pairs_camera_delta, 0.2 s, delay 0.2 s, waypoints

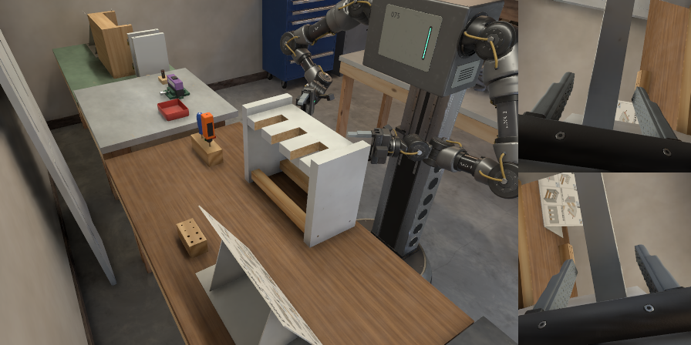R 158 -230 1408, -39 55 -74, -2 -81 -59, 71. L 297 -89 1214, -100 -3 7, 2 81 58, 71. Base. Camera 937, -1 -81 -59

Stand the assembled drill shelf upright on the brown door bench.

R: position x=+14 y=-25 z=+25 rotation rx=-0.2 ry=+0.4 rz=-0.1 | L: position x=+38 y=-4 z=-5 rotation rx=+0.0 ry=+0.6 rz=+0.0 | base forward=+0 left=+0 turn_left=+0.0
